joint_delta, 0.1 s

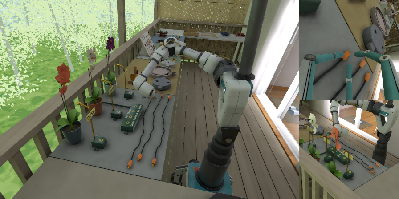R joints 111 31 -130 100 -107 103 35, 513 -353 45, 3 -79 -61, -86 -33 40, 34, tips 0 -23 199, 20 12 200, -20 12 200. Torso joints 253. Base. Camera 318 805 757, 15 -83 -54, -98 -20 4

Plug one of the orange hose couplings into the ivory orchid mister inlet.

R495498501492501499501493t500505500i495497500m505497500 B500500500
